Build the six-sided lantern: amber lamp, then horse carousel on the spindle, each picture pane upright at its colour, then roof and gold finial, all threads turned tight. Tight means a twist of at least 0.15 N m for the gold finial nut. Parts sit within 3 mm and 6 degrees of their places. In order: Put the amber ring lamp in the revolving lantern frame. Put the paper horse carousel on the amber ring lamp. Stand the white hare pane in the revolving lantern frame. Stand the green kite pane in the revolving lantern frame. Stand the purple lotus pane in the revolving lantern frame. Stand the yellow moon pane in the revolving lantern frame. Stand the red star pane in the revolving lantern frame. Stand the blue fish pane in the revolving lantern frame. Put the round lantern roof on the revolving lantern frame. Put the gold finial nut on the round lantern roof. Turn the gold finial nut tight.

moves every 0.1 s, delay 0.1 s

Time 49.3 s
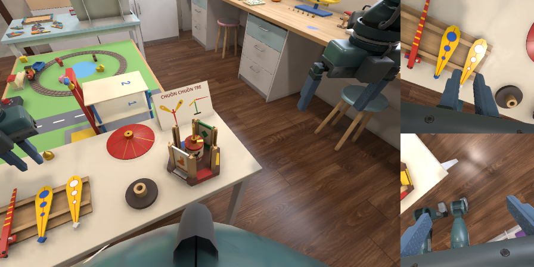C547 R569566327500600500600500500110e621527276 L403592311501600501580499559020e366538248

L438508473499506501500
Re500499500 L439507474500506500500e502508458
L438508474500505500500e504508463
L439508474500505501500e505507470
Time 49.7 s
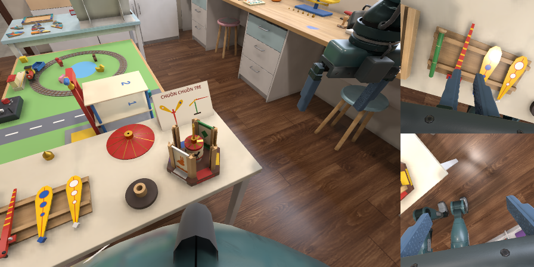C547 R569566327500600500600500500110e621527276 L373595299501600501585499552020e365542224

L438508473499505501500e505504475
L439507474500506500500e504502482
L443507476500505500500e503502489
L448507478500505501500
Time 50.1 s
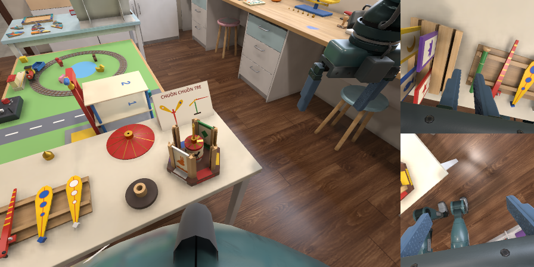C547 R569566327500600500600500500110e621526276 L350598289501600500588499547020e367543216

L463504484
L477503490500502501500
L490501496
hold
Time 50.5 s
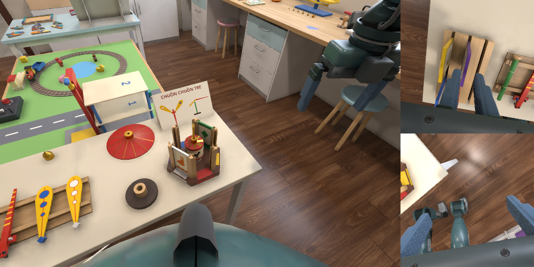C547 R569566327500600500600500500110e621527276 L336600283500600500590499543020e367543214

hold
hold
hold
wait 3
L500508501
